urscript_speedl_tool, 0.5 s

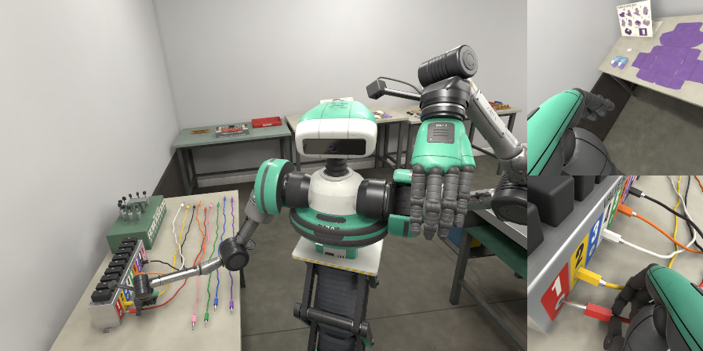R -562 929 896, -30 94 -14, -7 13 99, 0, tips 16 35 107, 19 52 109, 6 45 63, -10 43 56, -22 42 51. L 223 266 427, 0 100 0, 42 0 91, 96, tips 15 12 123, 21 -106 124, 4 -106 125, -13 -107 122, -28 -104 102. Base. Camera 1766, -4 40 91, 100 9 0

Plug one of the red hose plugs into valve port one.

speedl(in_tool([0.014, -0.022, -0.008, 0.00, 0.00, 0.00]), a=5) # right
rq_move(254) # right
set_thumb([0.006, 0.023, -0.022]) # right
set_index([0.006, -0.018, -0.024]) # right
set_middle([0.000, 0.000, 0.000]) # right
set_ring([0.000, 0.000, 0.000]) # right
set_little([0.000, 0.000, 0.000]) # right
speedl(in_tool([0.000, 0.000, 0.000, 0.00, 0.00, 0.00]), a=5) # left
rq_move(0) # left
set_thumb([0.000, 0.000, 0.000]) # left
set_index([0.000, 0.000, 0.000]) # left
set_middle([0.000, 0.000, 0.000]) # left
set_ring([0.000, 0.000, 0.000]) # left
set_little([0.000, 0.000, 0.000]) # left
set_base([0.000, 0.000, 0.000])
